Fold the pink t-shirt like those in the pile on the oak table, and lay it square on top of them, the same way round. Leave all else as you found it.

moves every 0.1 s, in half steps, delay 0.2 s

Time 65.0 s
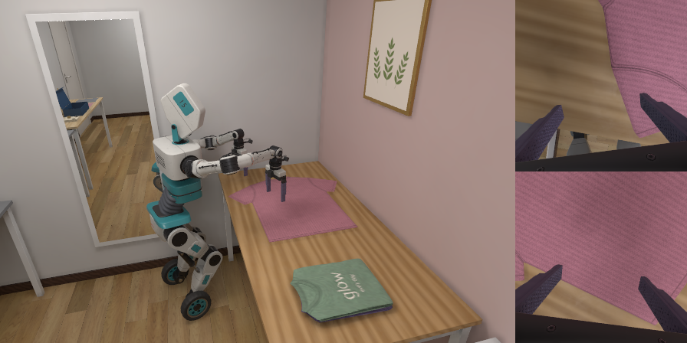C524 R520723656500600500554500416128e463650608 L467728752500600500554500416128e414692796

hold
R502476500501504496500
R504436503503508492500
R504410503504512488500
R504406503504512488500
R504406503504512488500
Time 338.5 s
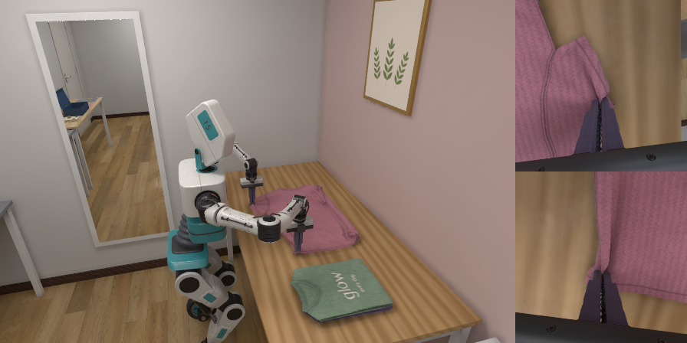C524 R538751571500600500597500523003e501672506 L483750681500600500402500478003e441670742

B445500501
B440500502
B437500502
B438500501
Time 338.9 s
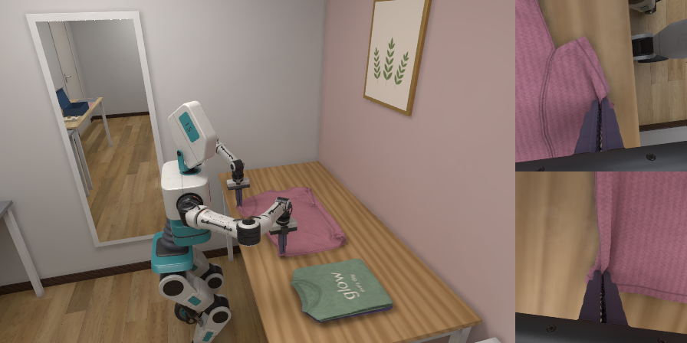C524 R515750567500600500597500523003e479672501 L460750677500600501403500477003e417670737

B442500501
B449500501
B458500501
B468500501
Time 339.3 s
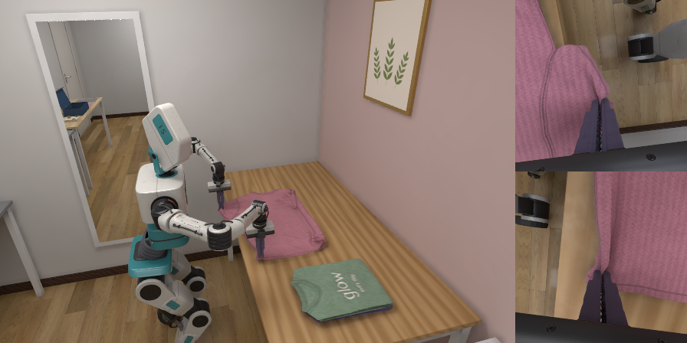C524 R490750561500600500597500523003e454672496 L434750671500600501403501477003e392670732

L502502500500500502500 B480500501
hold
hold
hold
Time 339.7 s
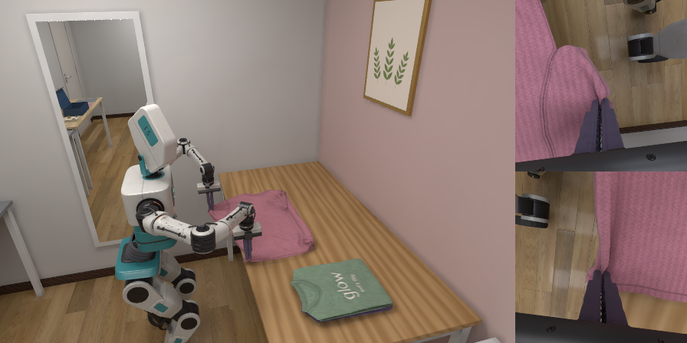C524 R481750559500600500597500524003e445672494 L425750669500600501403500477003e382670730

hold
hold
hold
hold
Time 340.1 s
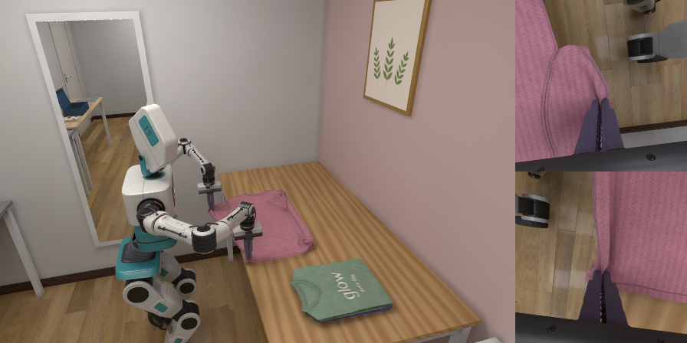C524 R482750560500600500597500524003e446672494 L425750670500600500403500477003e383670730

hold
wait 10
R492500499 L492500499
R483500495 L484500497
R479498493 L481498495
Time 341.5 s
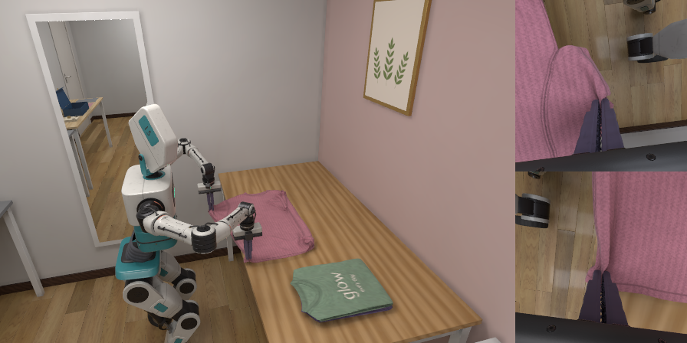C524 R481750560500600500597500524003e445672494 L425750669500600500403500477003e382670730

R479498493 L481498495
R481498495500502502500 L482498497500502500500
R483498495 L484498497
R486498496 L488498498
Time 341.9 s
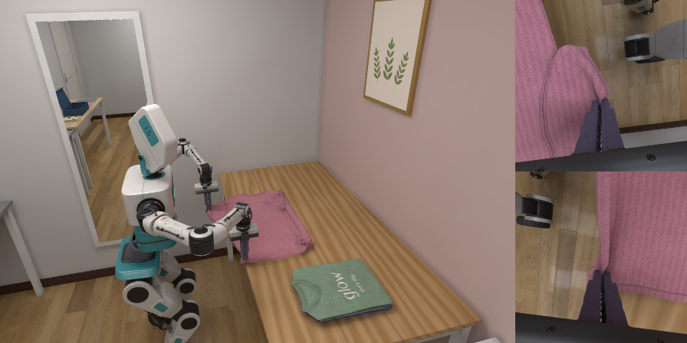C524 R476750558500600500597500523003e443672491 L421750668500600500403500477003e380671730

R492498497 L492496499
R498496498497502506500 L498488500499500504500
R502492500496502514500 L504478501497500508500
R508488501495500517500 L512466502496500510500
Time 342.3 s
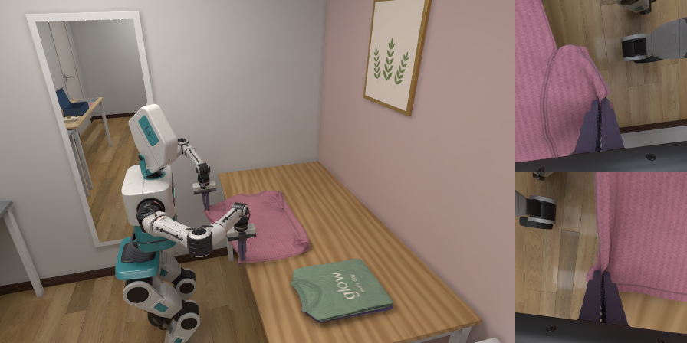C524 R474749557498600499598502522003e443672491 L419748668499600500403499478003e380670731

R510486502495500517500 L516456503498500510500
R514486502497500518500 L519450505498500510500
R515486504497500518500 L521450505499500508500
R515488504496500515500 L522458503498500510500
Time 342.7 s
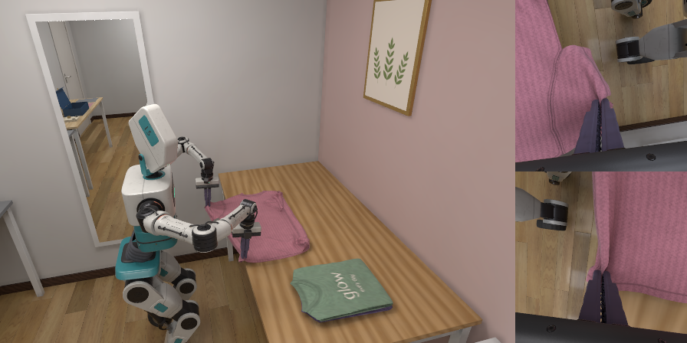C524 R477746558485599497596516521003e447672497 L422739669492600498403492478003e382667730

R514490504496500514500 L522464503498502510500e520480489
R514494502496500514500 L523468506498502510500e520478487
R514494502496500514500 L523470506498500510500
R514494502498500514500 L525472506498500510500
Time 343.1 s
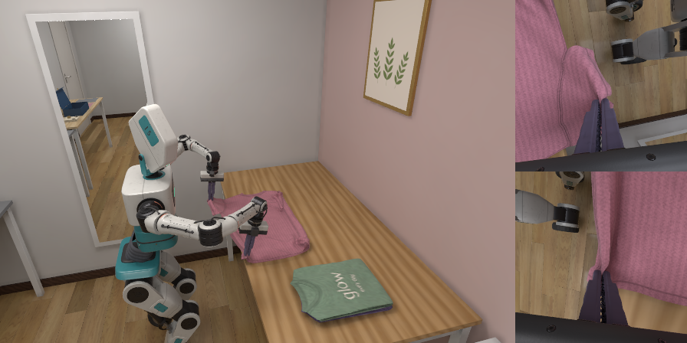C524 R480744559474596494594527521003e451672504 L427731670485599497404485479003e386663727

R514496502498500512500 L525474506499500508500
R514496504496500512500 L526478504499500508500
R514496504496500510500 L524480504499500508500
R512498502498500510500 L521484505499500506500
